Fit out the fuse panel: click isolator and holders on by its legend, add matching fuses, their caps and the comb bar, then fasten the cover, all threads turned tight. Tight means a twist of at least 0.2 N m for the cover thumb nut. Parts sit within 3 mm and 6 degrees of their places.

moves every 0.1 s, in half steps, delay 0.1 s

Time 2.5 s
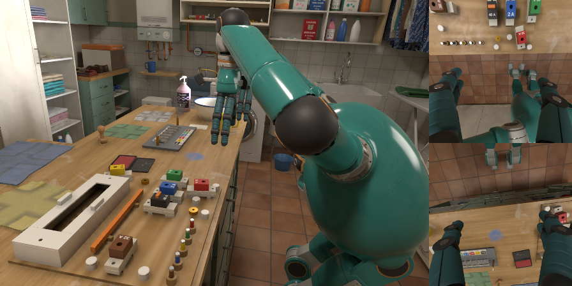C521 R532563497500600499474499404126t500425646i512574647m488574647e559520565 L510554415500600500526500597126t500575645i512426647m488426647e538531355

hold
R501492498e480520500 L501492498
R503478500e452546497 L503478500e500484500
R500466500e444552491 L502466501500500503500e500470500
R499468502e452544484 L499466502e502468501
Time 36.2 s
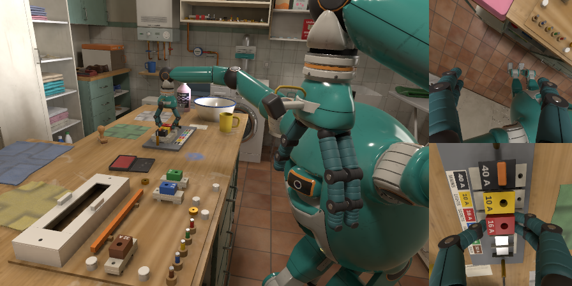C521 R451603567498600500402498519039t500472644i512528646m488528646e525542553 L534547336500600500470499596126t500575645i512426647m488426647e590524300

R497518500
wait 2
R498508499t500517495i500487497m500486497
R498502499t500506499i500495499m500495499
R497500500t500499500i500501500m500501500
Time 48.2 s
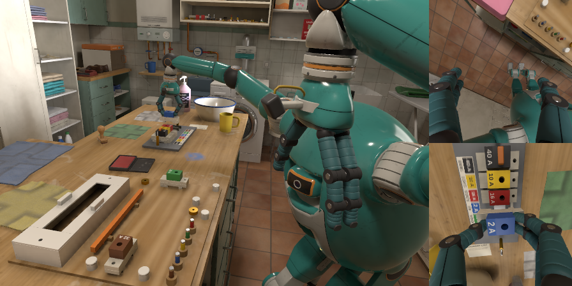C521 R453588576497600502402497517039t500472645i512528646m488528646e524542552 L534547336500600500470500596126t500575645i512426647m488426647e590524300

R500496500
hold
R500502500
hold
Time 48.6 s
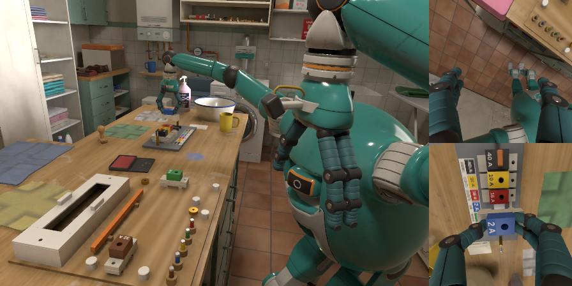C521 R453586576497600502402497517039t500472645i512528646m488528646e524542552 L534547336500600500470500596126t500575645i512426647m488426647e590524300

hold
Rt500524491
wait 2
R502518501500502500500
R502538501500504500500
R502552501
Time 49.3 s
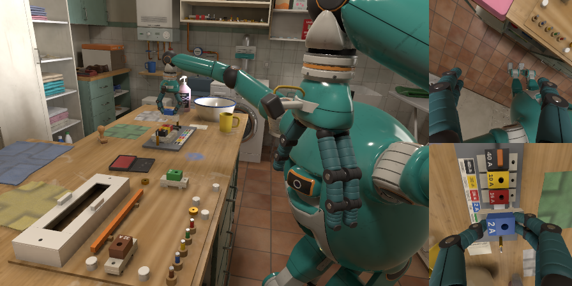C521 R453587576497600502402496518039t500472645i512528646m488528646e524542552 L534547336500600500470500596126t500575645i512426647m488426647e590524300

R500552500
R501538498
R501518498
R500506500
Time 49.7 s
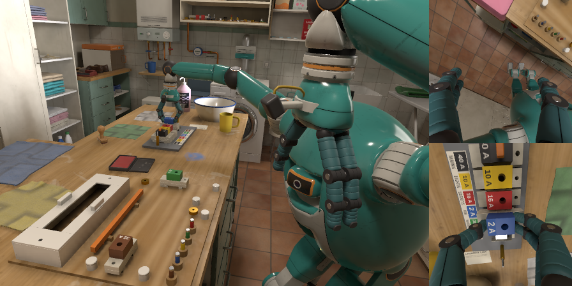C521 R453597576497600502402497519039t500472645i512528646m488528646e526542553 L534547336500600500470500596126t500575645i512426647m488426647e590524300

hold
R500500500
hold
hold
R500504500503500500500
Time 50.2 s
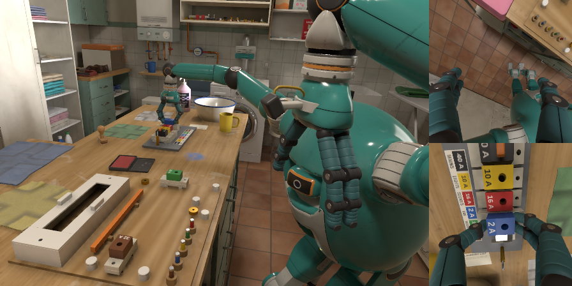C521 R453598576497600502402497519039t500472645i512528646m488528646e526542553 L534547336500600500470500596126t500575645i512426647m488426647e590524300

R500508500
R500512500
R500514500
R500518500
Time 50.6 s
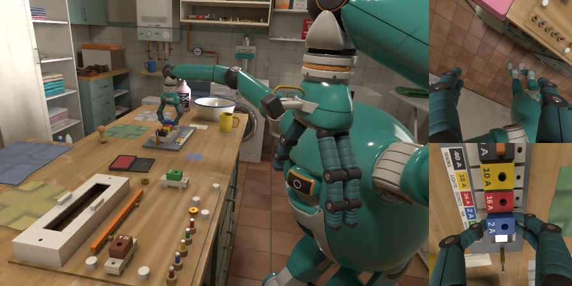C521 R453600576497600503402497519039t500472645i512528646m488528646e526543553 L534547336500600500470500596126t500575645i512426647m488426647e590524300

R500522500
R500524500
R500524500
R499524502
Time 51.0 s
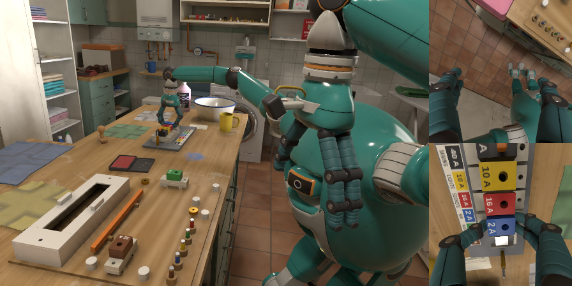C521 R453603575496600503402496519039t500473644i512529646m488529646e526543554 L534547336500600500470499596126t500575645i512426647m488426647e590524300

R499518502
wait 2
R499508502t500512496i500491498m500491498
R499504502t500501500i500499500m500499500
R497502500t500499500i500501500m500501500
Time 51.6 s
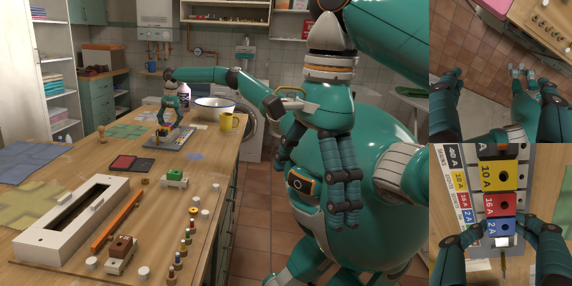C521 R453604575497600503402496519039t500473644i512529646m488529646e526543554 L534548336500600500470499596126t500575645i512426647m488426647e590524300

R499500502t500498500i500503500m500503500
R500496500t500497500i500504500m500504500
R500486500t500492500i500508500m500508500
R498458499t500485500i500512500m500512500
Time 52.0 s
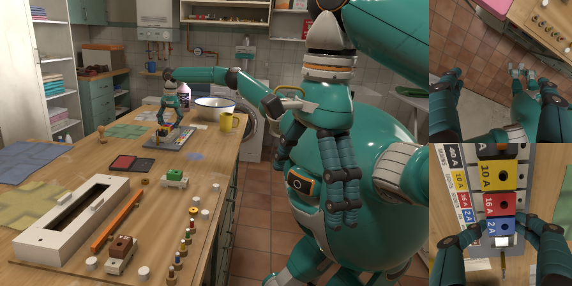C521 R453603576497600503402497519045t500469645i512532646m488532646e526543554 L534547336500600500470500596126t500575645i512426647m488426647e590524300

R500430493502496501500t500488501
R505408469500478500500
R510402443500460500500
R514428413500442500500t500499500
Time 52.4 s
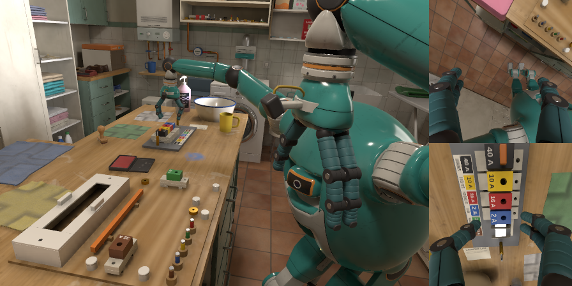C521 R453590573496600503401496512070t500456645i512543646m488543647e527541553 L534547337500600500470500596126t500575645i512426647m488426647e590524300

R517460393500428497500
R519484390500422497500
R517496393498422499500
R515500399498422499500
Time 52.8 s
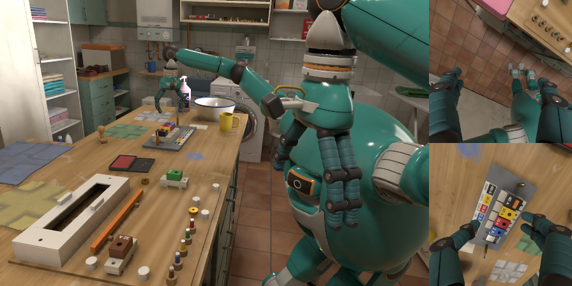C521 R457579552496600502407497464071t500455645i512543646m488544646e531537554 L534547336500600500470500596126t500575645i512426647m488426647e590524300

R514502403497422498500
R513502408497422498500
R514502411500422497500
R515500412501422498500
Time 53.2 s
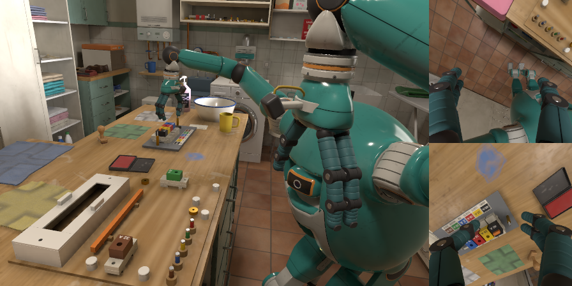C521 R460579531497600499442498419071t500455645i512543646m488544646e531537554 L534547336500600500470500596126t500575645i512426647m488426647e590524300

R515500412498422499500
R514500413498422499500e469506485
R512500412498422499500e464504481
R514498411500422500500
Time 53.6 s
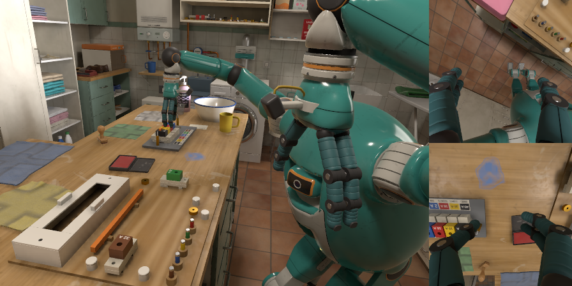C521 R463580512499600499497499400071t500455645i512543646m488544646e525539552 L534547336500600500470500596126t500575645i512426647m488426647e590524300

R514502411501422498500
R513500408501422498500
R514500403500422500500
R517500399500422500500
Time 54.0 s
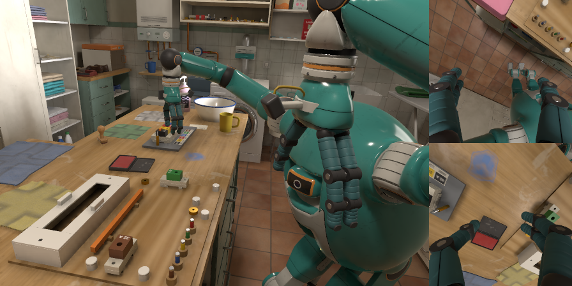C521 R466579493500600499553499415071t500455645i512543646m488544646e515541546 L534547336500600500470500596126t500575645i512426647m488426647e590524300

R518502391500422500500
R518512384500424500500
R519524383500430500500e437518427
R515544405500446500500e454516441
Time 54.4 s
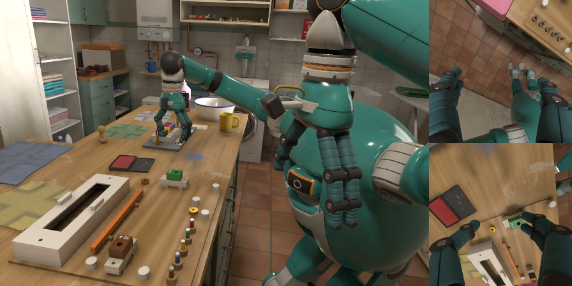C521 R470580470500600500591500458071t500455645i512543646m488544646e501545533 L534547336500600500470500596126t500575645i512426647m488426647e590524300

R510562435500466500500e472524464
R505562466497484500500
R503552485
R501530496
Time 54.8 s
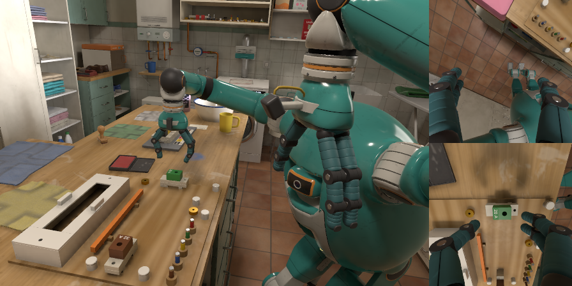C521 R473592454500600500599500486071t500455645i512544646m488544646e494549524 L534548336500600500470500596126t500575645i512426647m488426647e590524300

R500514500
hold
hold
hold
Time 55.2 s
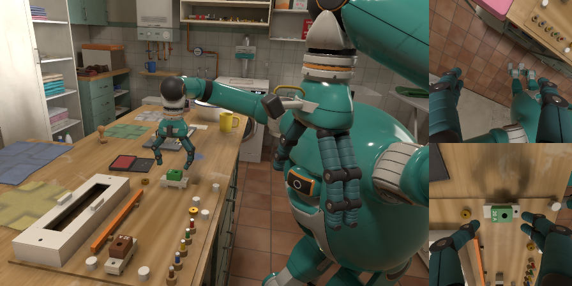C521 R473596454500600499599500485071t500455645i512543646m488544646e494551524 L534547336500600500470500596126t500575645i512426647m488426647e590524300

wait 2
R503516502500504500500t500508500i500491500m500491500
R506532502503506500500t500512500i500488500m500488500
R503540502503506500500t500512500i500488500m500488500
R500538500500502500500t500512500i500488500m500488500
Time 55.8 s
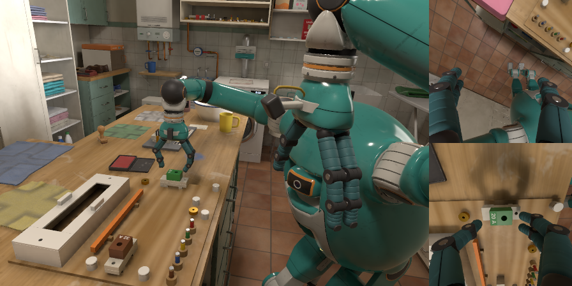C521 R474599454500600500599500483059t500461646i512537646m488537647e494552525 L534547336500600500470500596126t500575645i512426647m488426647e590524300

R500530500t500502500i500499500m500499500
R500518500t500506498i500495499m500495499
R500510500t500514496i500490498m500490498
Rt500523492i500482495m500482495
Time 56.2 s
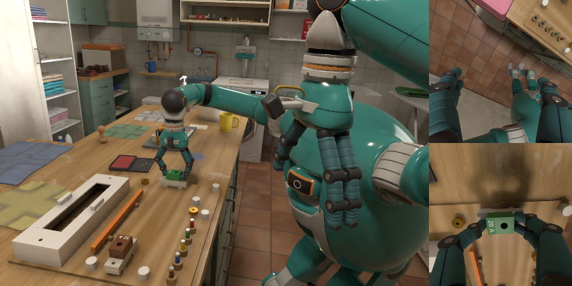C521 R474605454500600500598500482043t500470645i512530646m488530646e494555525 L534547336500600500470500596126t500575645i512426647m488426647e590524300

hold
Rt500523492i500482495m500482495
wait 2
R500468500
R500432503500502500500
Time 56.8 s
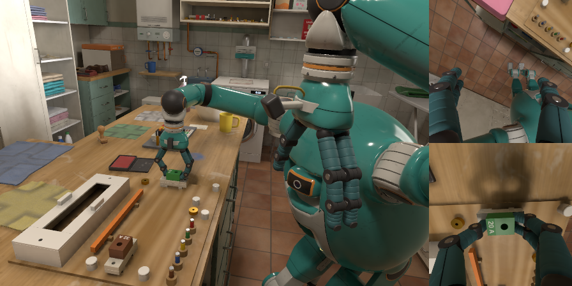C521 R474605454500600500598500482039t500472644i512528646m488528646e494555525 L534547336500600500470500596126t500575645i512426647m488426647e590524300

R503400517500516500500
R508392540500532500500
R512410575500548500500e547450552
R517442605500560500500e570456577
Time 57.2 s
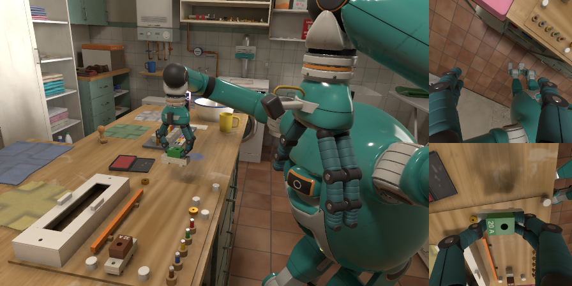C521 R475585460500600499594500467039t500472644i512528646m488528646e496548527 L534547336500600500470500596126t500575645i512426647m488426647e590524300

R520472621500570500500
R522490625500576500500
R520500624501578498500
R522500623501578498500
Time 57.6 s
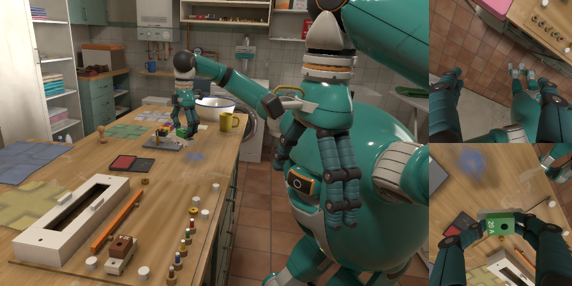C521 R479580486500600499564500423039t500472644i512528646m488528646e514540545 L534548337500600500470500596126t500575645i512426647m488426647e590524300

R522500625501576498500
R522500625503574500500
R520500619503564500500e597480524
R518498607500552500500e581486515
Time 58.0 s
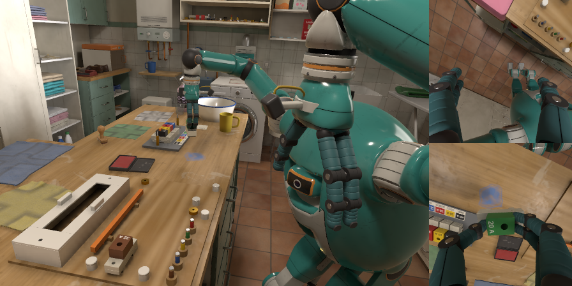C521 R483580513500600500514500401039t500472644i512528646m488528646e539534556 L534547337500600500470499596126t500575645i512426647m488426647e590524300

R516498593500538500500e566490509
R512500578502528501500
R507502545503516500500
R504498515
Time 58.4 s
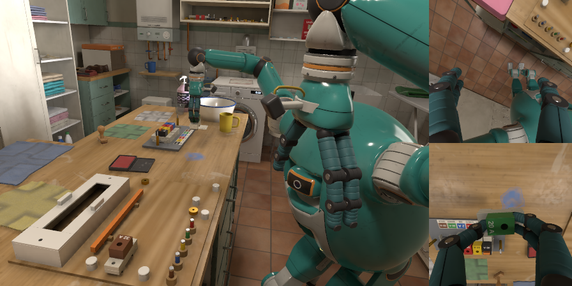C521 R486580531500600500487500401039t500472644i512528646m488528646e554531559 L534547337500600500470500596126t500575645i512426647m488426647e590524300

hold
hold
B501500501
B508499511
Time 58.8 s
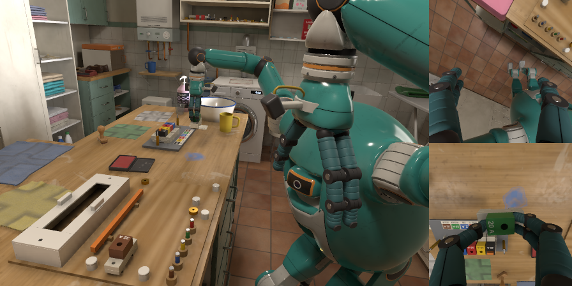C521 R487579532500600500486500401039t500472644i512528646m488528646e555531559 L534547336500600500470500596126t500575645i512426647m488426647e590524300

R498500499 B520498528
B532498545
B537498551
B534499546
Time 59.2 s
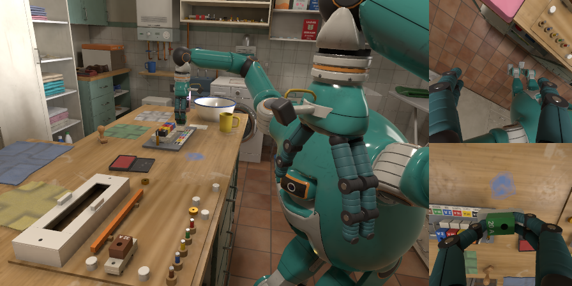C521 R469579518500600500496500400039t500472644i512528646m488528646e538531553 L534547329499600500462500592126t500575645i512426647m488426647e593524298

B523499531
B509500513
hold
hold
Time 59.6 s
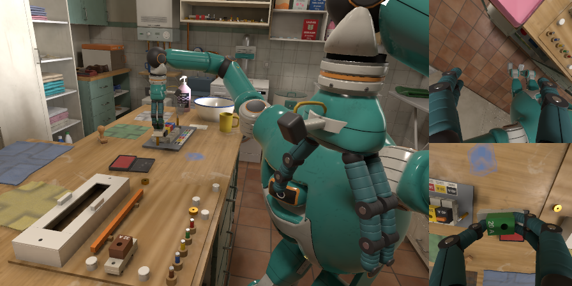C521 R454580505500600501503501400039t500472644i512528646m488528646e516531543 L534548321500600501454499589126t500575645i512426647m488426647e596524295

hold
hold
hold
hold
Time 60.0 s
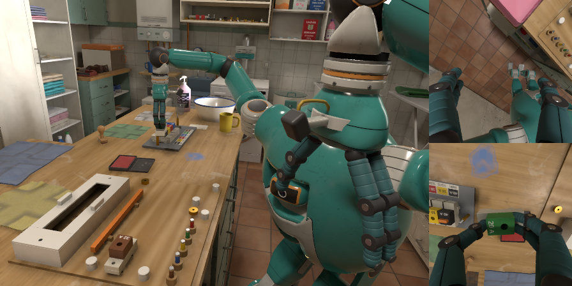C521 R455580506500600501503501400039t500472644i512528646m488528646e518531544 L535548321500600500455500589126t500575645i512426647m488426647e596524295

R501500533
R499500569500504500500
R499500599500524500500
R500500612500548500500
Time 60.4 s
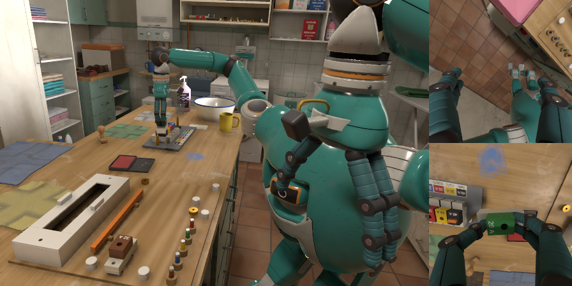C521 R455580515500600500500500400039t500472644i512528646m488528646e521530545 L535547321500600500455500589126t500575645i512426647m488426647e596524295

R499498606500566500500
R499498593502574501500e517494500
R500500582502576501500
R500500577502578501500
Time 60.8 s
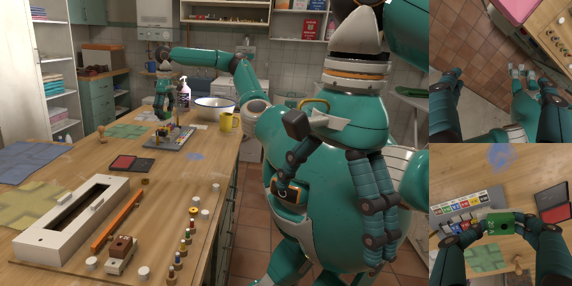C521 R454579537500600500453500412039t500472644i512528646m488528646e527528545 L535547321500600500455500589126t500575645i512426647m488426647e596524295

R500500574501578498500
R498500573501578498500
R498502573502576501500
R499500576502576501500
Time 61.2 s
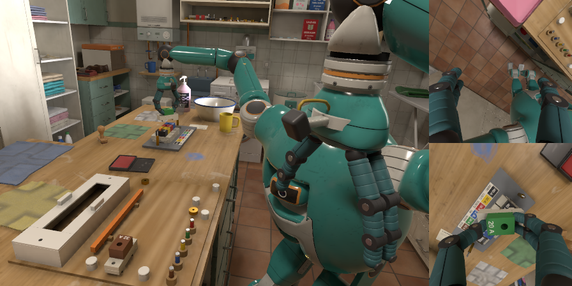C521 R454580553501600500412500452039t500472644i512528646m488528646e527527544 L535547321500600500455500589126t500575645i512426647m488426647e596524295

R500500584502578501500
R499502589502574501500
R498510590500558500500
R500518584501540498500
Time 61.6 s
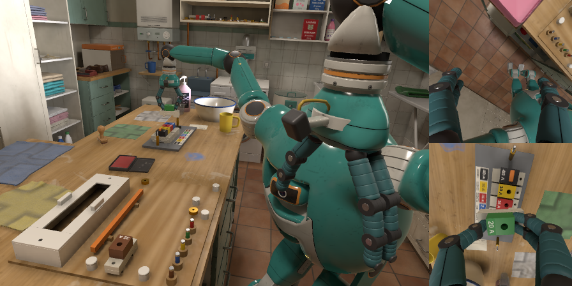C521 R454580572500600500400500506039t500472644i512528646m488528646e523527543 L535547321500600500455500589126t500575645i512426647m488426647e596524295

R499526562503520500500
R499530539502506501500
R500522517
R501510506
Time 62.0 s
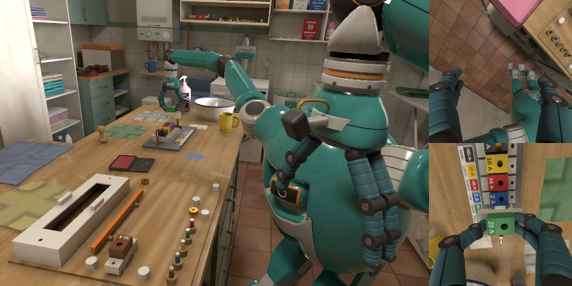C521 R454585584500600500402500520039t500472644i512528646m488528646e516530543 L535547321500600500455500589126t500575645i512426647m488426647e596524295

R500502500
hold
hold
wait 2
R504518501502500501500
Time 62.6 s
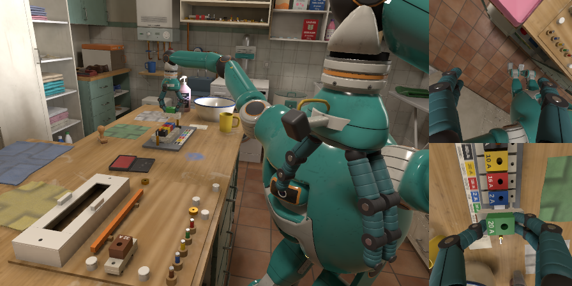C521 R454586584500600500402500519039t500472644i512528646m488528646e516531543 L535547321500600500455500589126t500575645i512426647m488426647e596524295

R506536502
R503550502500500503500
R500554503
R500548500
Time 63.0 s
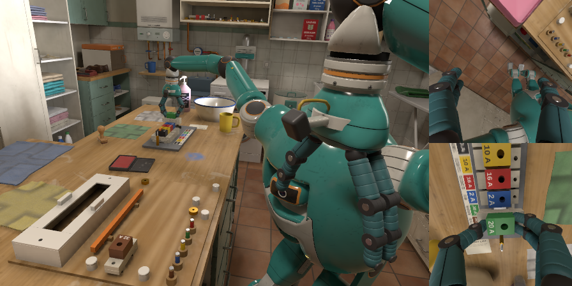C521 R455595584499600500402499519039t500472644i512528646m488528646e518531544 L535547321500600500455500589126t500575645i512426647m488426647e596524295

R500538500
R500528500
R500522500
R500522500
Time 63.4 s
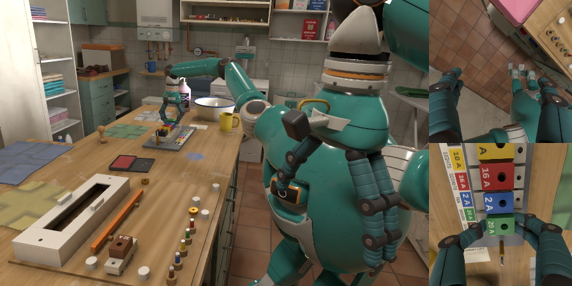C521 R455602584499600500402499519039t500472644i512528646m488528646e517533545 L535547321500600500455500589126t500575645i512426647m488426647e596524295

R498522499
R498520499
R497516500
Rt500522493i500482495m500482495
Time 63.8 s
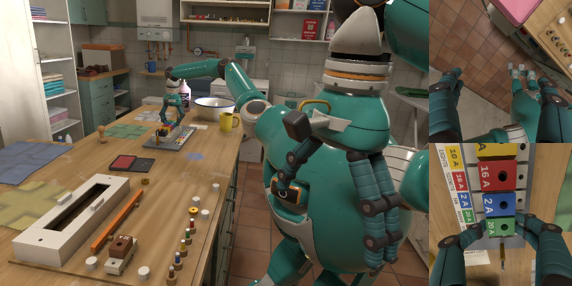C521 R455604584498600501402498519039t500472644i512528646m488528646e517533545 L535548321500600500455499589126t500575645i512426647m488426647e596524295

hold
Rt500517496i500486497m500486497
R497508500t500506499i500495499m500495499
R498502499t500499500i500501500m500501500
R498500499t500498500i500502500m500502500
R500498500t500497500i500503500m500503500
